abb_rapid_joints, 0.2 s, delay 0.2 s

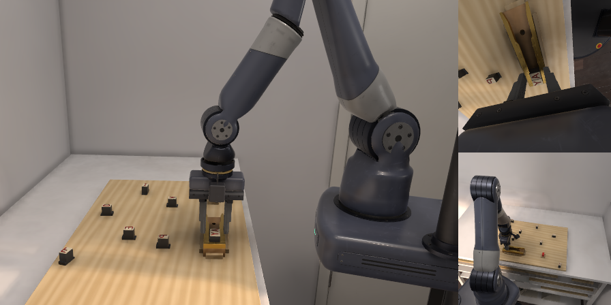R joints -22 37 111 -1 32 96, 386 130 870, 1 0 -100, -96 -29 -1, 38. Torso joints 529. Base. Camera 188 870 1269, 22 -93 -29, -97 -24 4
MoveAbsJ [-22.0,36.7,111.0,-0.9,31.7,96.2], vmax, fine, tool0;
g_MoveTo 38.0;
Set_torso [529.0];
Set_base [0.0,0.0,0.0];

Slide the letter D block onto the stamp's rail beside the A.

MoveAbsJ [-17.5,36.9,102.6,0.3,39.8,65.1], vmax, fine, tool0;
Set_base [0.0,-0.1,0.0];
